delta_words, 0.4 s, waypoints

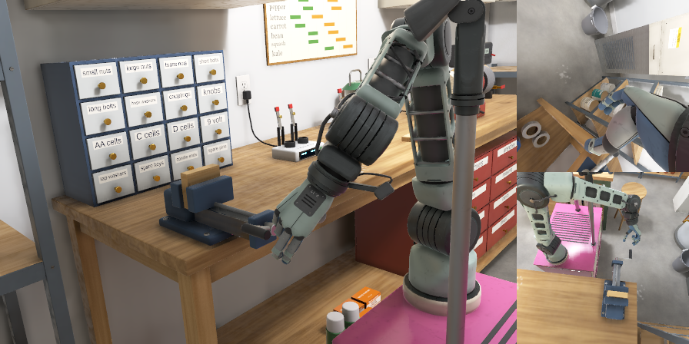R 39 321 706, -21 77 60, -67 34 -67, 52, tips 12 7 104, 20 72 105, 5 72 105, -8 34 56, -17 33 50. Camera 1297, -2 27 96, 100 7 0

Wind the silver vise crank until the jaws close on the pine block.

R right 13 up 3 near 15 tipaway 0t500499500i500501500m500500500r500500500l500500500
